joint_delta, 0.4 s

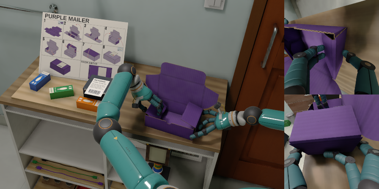R joints 110 56 -81 96 98 -22 82, 612 60 29, 30 79 -53, 92 -39 -6, 92, tips 0 -85 139, 12 61 146, -12 -13 130. L joints 108 63 -62 54 115 -87 -98, 668 242 47, 0 -51 -86, 42 78 -46, 44, tips 0 37 145, 12 -25 147, -12 -24 147. Torso joints 303. Base. Camera -350 329 995, 76 -2 -64, 0 -100 4

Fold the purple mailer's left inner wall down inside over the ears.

R506500490499504506500485t500504502i500492501m500501500 L541535416641396575623489t500490499i500501499m500501499 B500500500
